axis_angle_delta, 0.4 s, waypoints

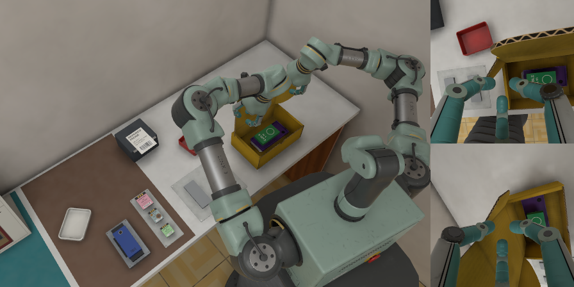R 553 -236 219, 34 2 -94, -74 62 -26, 26, tips 0 -21 147, 18 11 146, -18 11 147. L 507 -36 219, 32 14 -94, 55 -83 6, 25, tips 0 20 146, 17 -10 146, -18 -10 147. Base. Camera -135 411 1195, 50 -26 -83, -45 -89 0

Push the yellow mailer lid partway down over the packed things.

right position: -0.4 -1.9 1.2; rotation: 0.68 0.69 -0.24 9.2; gripper: 4.5; thumb: 0.0 -1.3 0.0; index: 1.1 0.6 0.0; middle: -1.1 0.6 0.0
left position: -1.2 1.4 1.2; rotation: -0.91 0.37 0.22 9.3; gripper: 4.5; thumb: 0.0 1.2 0.0; index: 1.1 -0.7 0.0; middle: -1.1 -0.6 0.0
base: 0.0 0.0 0.0
